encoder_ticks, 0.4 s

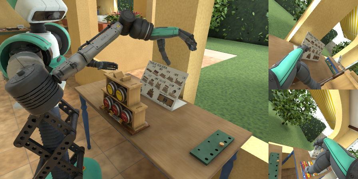R joints 92 74 -65 114 47 -64 47, 563 -329 551, 55 -12 -83, 83 -5 55, 80, tips 15 0 124, 21 95 126, 4 94 125, -12 95 121, -28 95 107. L joints -8 19 55 86 102 -86 1, 348 461 237, 35 -93 -14, -94 -35 0, 96, tips 15 37 106, 21 -130 107, 4 -130 108, -13 -131 105, -31 -125 83. Torso joints 349. Base. Camera 278 -904 712, 18 88 -44, 98 -20 2
3096,2889,1306,3344,2588,1318,2581,80,15,0,124,21,95,126,4,94,125,-12,95,121,-28,95,107,1960,2264,2671,3023,3212,1074,2059,96,15,37,106,21,-130,107,4,-130,108,-13,-131,105,-31,-125,83,349,0,0,2048

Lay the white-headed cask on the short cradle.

3096,2887,1305,3341,2587,1318,2581,79,15,-1,124,21,95,126,4,93,125,-12,95,121,-28,95,107,1961,2264,2669,3022,3211,1075,2060,96,15,36,106,21,-130,107,4,-131,108,-12,-131,104,-31,-125,84,349,-44,78,1951
